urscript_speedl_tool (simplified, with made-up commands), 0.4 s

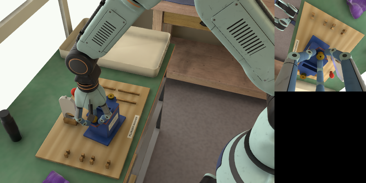R -131 690 543, 0 100 0, -93 0 36, 28, tips 0 -22 146, 19 11 146, -19 10 146. Base. Camera 814, 1 72 69, 100 -1 0

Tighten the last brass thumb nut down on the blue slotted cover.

speedl(in_tool([-0.001, 0.001, 0.000, -0.01, 0.00, -1.95]), a=5)
rq_move(204)
set_thumb([0.000, 0.000, 0.000])
set_index([0.000, 0.000, 0.000])
set_middle([0.000, 0.000, 0.000])
set_base([0.000, 0.000, 0.000])
